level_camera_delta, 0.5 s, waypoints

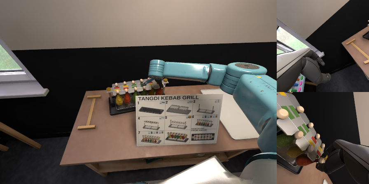R 142 447 507, 43 90 4, -6 -2 100, 8, tips 16 30 124, 15 61 126, 7 45 63. L -502 295 214, 0 100 0, 34 0 -94, 20, tips 15 -22 124, 15 -71 126, 6 -43 74. Base. Head -20 46. Camera 630, 0 71 70, 100 0 0

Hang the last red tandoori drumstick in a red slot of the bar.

R497501510500500500492t501508498i501493498m500500500 L500500500500500500501t500500500i500500500m500500500 B500500500 E501500
